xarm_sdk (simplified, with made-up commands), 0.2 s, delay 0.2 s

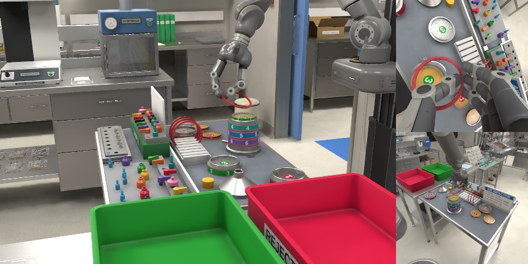R 616 43 209, 39 22 -90, 88 -38 29, 1, tips 0 -12 175, 30 6 176, 0 12 178, -30 4 176. Base. Camera 962 1497 539, -17 -94 -30, -98 18 -1
arm.set_servo_cartesian([615.5, 43.1, 208.9, 162.2, -19.5, 73.0])
arm.set_gripper_position(3)
arm.move_thumb(0.0, -12.0, 174.5)
arm.move_index(30.3, 6.1, 175.9)
arm.move_middle(0.0, 11.8, 178.3)
arm.move_ring(-30.3, 4.2, 176.0)
base.move(0.0, 0.0, 0.0)

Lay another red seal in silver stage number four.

arm.set_servo_cartesian([582.7, 35.0, 184.3, 167.8, -33.4, 72.6])
arm.set_gripper_position(0)
arm.move_thumb(0.0, -6.9, 172.5)
arm.move_index(30.3, 5.8, 175.8)
arm.move_middle(0.0, 3.1, 174.6)
arm.move_ring(-30.3, 4.3, 175.6)
